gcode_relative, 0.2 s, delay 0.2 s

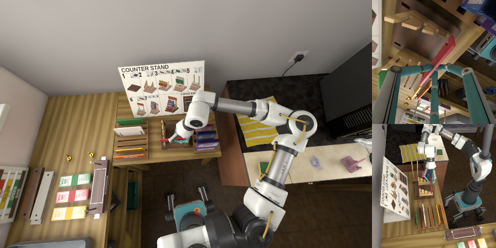R 515 -7 124, 3 37 -93, -99 15 3, 0, tips 0 -9 198, 4 4 199, -3 4 199. Camera 289 -20 889, 36 -8 -93, -23 -97 0

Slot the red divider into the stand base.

G91 G1 X2.3 Y0.6 Z-4.6 A0.0 B2.1 C0.8 S34.1
